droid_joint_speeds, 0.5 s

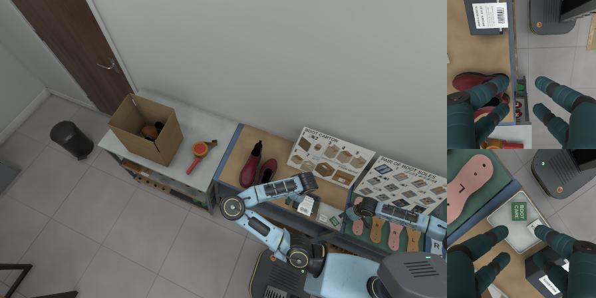R joints 90 20 -120 100 85 -61 -61, 406 -51 189, -1 0 -100, -79 62 0, 29, tips 18 -22 131, 19 22 131, -19 22 131, -19 -22 131. L joints 131 86 -122 141 99 -93 51, 316 278 393, 0 0 -100, -100 5 0, 29, tips 18 23 131, 19 -22 131, -19 -23 131, -19 22 131. Torso joints 935. Base. Camera -77 458 1482, 41 18 -89, 39 -92 0

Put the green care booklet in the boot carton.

[-0.21, -0.08, -0.07, -0.23, -0.12, 0.13, -0.06, 0.74, 0.000, 0.000, 0.000, 0.000, 0.000, 0.000, 0.000, 0.000, 0.000, 0.000, 0.000, 0.000, 0.00, 0.00, 0.00, 0.00, 0.00, 0.00, 0.00, 0.74, 0.000, 0.000, 0.000, 0.000, 0.000, 0.000, 0.000, 0.000, 0.000, 0.000, 0.000, 0.000, 0.000, 0.000, 0.000, 0.000]
